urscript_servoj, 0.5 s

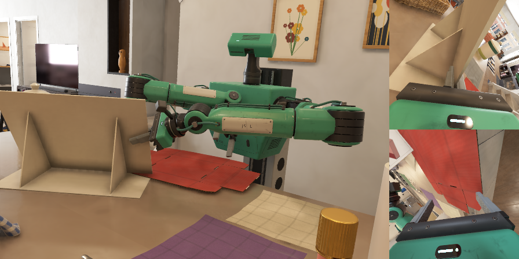R joints 99 1 -87 141 -126 99 37, 329 96 1001, 62 37 -69, -74 -3 -67, 108. L joints 99 43 -97 102 107 -21 22, 676 41 1058, 43 -81 -39, -62 -58 52, 4. Torso joints 551. Base. Camera 1220 814 1286, -70 -68 -20, -70 71 6
servoj([1.7331, 0.0255, -1.5216, 2.4555, -2.1961, 1.7278, 0.6494]) # right
rq_move(6) # right
servoj([1.7194, 0.7590, -1.6919, 1.7768, 1.8674, -0.3725, 0.3901]) # left
rq_move(247) # left
set_torso([0.551])
set_base([0.000, 0.000, 0.0000])

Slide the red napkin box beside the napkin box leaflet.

servoj([1.7247, 0.0170, -1.5533, 2.4593, -2.2199, 1.7236, 0.6685]) # right
servoj([1.7336, 0.7456, -1.7273, 1.7744, 1.8380, -0.3678, 0.4465]) # left
rq_move(255) # left
set_torso([0.549])
set_base([0.000, 0.000, -0.0005])
